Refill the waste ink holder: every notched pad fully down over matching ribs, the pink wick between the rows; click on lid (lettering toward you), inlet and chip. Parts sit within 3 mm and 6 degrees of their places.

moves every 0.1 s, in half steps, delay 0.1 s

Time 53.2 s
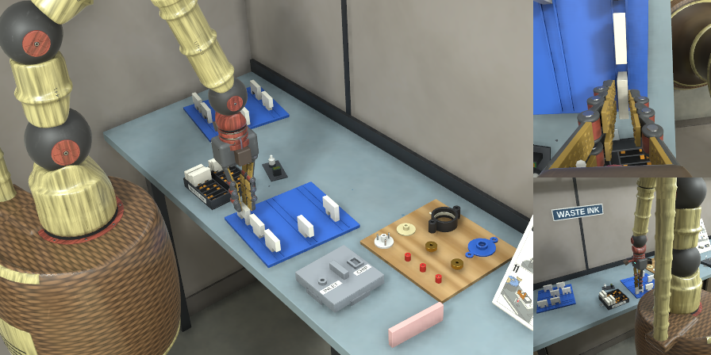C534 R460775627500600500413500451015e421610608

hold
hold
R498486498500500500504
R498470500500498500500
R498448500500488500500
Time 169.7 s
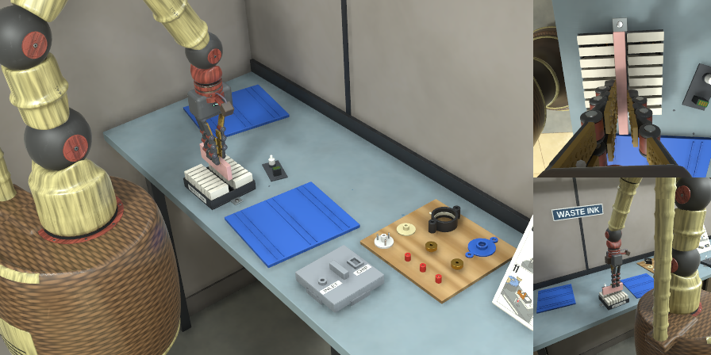C534 R445763661497600504582500557011e405607615

R500496498
hold
hold
R503498496
hold
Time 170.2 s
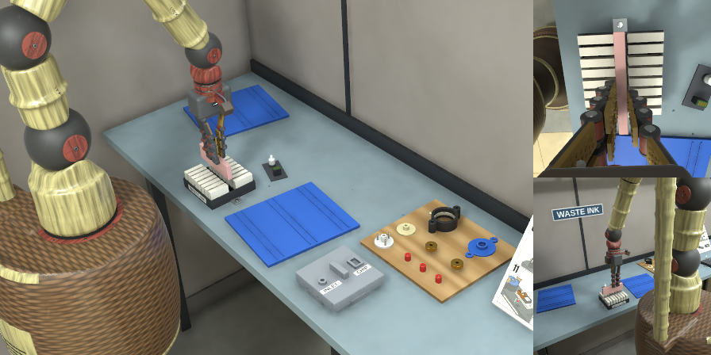C534 R445762661497600504582500558011e405607615

hold
hold
R500508498500500502500
R500520498498500502500
R500528498
R500528500
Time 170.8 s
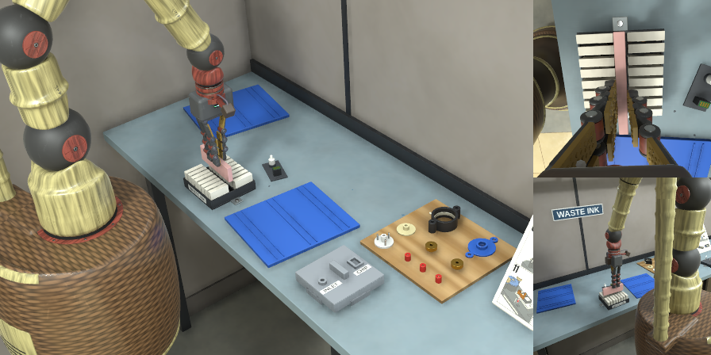C534 R445765661496600504582501557011e407608617

R500516498500500500500
hold
hold
hold
hold
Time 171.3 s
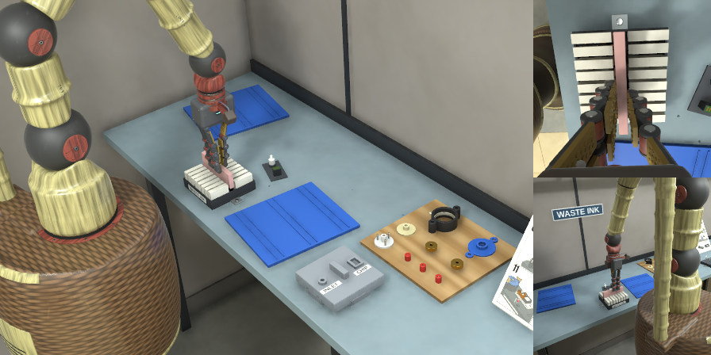C534 R445769661496600503582502558011e409610619

hold
hold
R498498498
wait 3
R498500498
R498504498
R498506498
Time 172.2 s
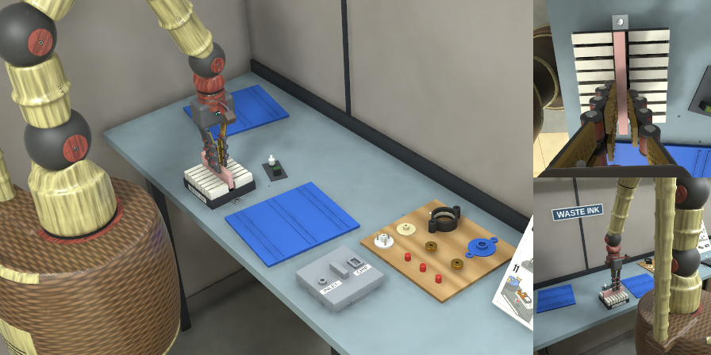C534 R445769661496600503582502558011e409610620

R500504498
R501502496
R503504495
R501506496498500498500
R500510500
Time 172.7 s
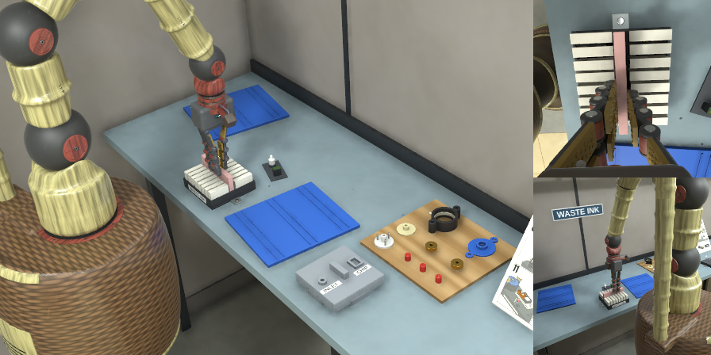C534 R445771661496600503582502558011e410611621

R498512502495500495500e503512515
R498512502495500495500e503514517
R498506502e501510515
R498500500e504504509
Re503502505
